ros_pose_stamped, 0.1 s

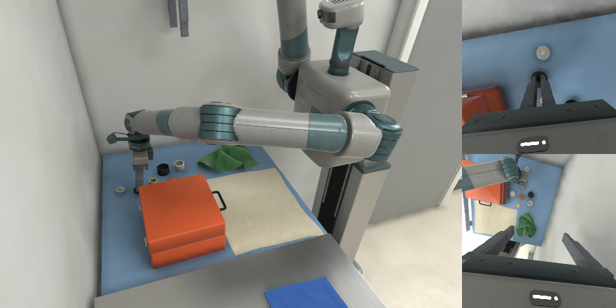R 503 -279 514, 0 0 -100, 9 -100 0, 128. L 716 -104 22, 14 0 -99, 0 -100 0, 11. Base. Camera 673 789 749, -26 -78 -57, -95 31 2
right_pose: {position: {x: 0.5029, y: -0.2793, z: 0.5136}, orientation: {x: 0.999, y: 0.043, z: 0.001, w: 0.000}}
right_gripper: {position: 0.1280}
left_pose: {position: {x: 0.7155, y: -0.1043, z: 0.0225}, orientation: {x: -0.998, y: -0.001, z: -0.070, w: 0.001}}
left_gripper: {position: 0.0106}
base: {forward: 0.0000, left: 0.0000, turn_left: 0.000}

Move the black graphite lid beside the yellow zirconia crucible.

right_pose: {position: {x: 0.5033, y: -0.2794, z: 0.5135}, orientation: {x: 0.999, y: 0.043, z: 0.000, w: 0.000}}
left_pose: {position: {x: 0.7156, y: -0.1047, z: 0.0206}, orientation: {x: -0.998, y: -0.001, z: -0.069, w: 0.000}}
left_gripper: {position: 0.0256}
base: {forward: 0.0001, left: 0.0000, turn_left: 0.000}
